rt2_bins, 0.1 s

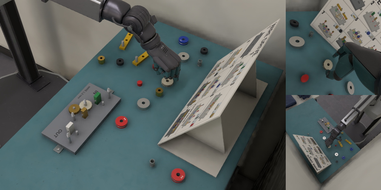R 762 230 40, 0 0 -100, 97 24 0, 29, tips 15 15 122, 15 80 123, 6 37 87, -8 31 78, -18 32 70. Base. Camera 1211 -422 890, -41 48 -77, 75 66 1

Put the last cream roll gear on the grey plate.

0 128 128 121 128 128 128 176 128 129 128 128 130 128 128 128 128 128 128 128 128 128 128 128 128 128
